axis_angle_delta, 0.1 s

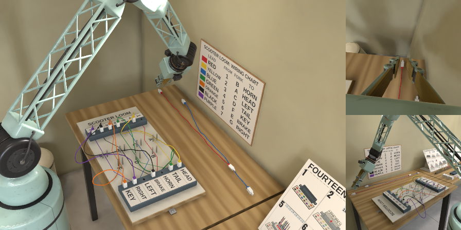R 880 -147 76, 40 50 -77, 77 -64 -1, 27. Camera -565 -784 1029, 75 30 -59, 39 -92 4

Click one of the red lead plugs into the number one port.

position: 0.0 0.1 -0.3; rotation: 0.48 -0.80 -0.35 1.1
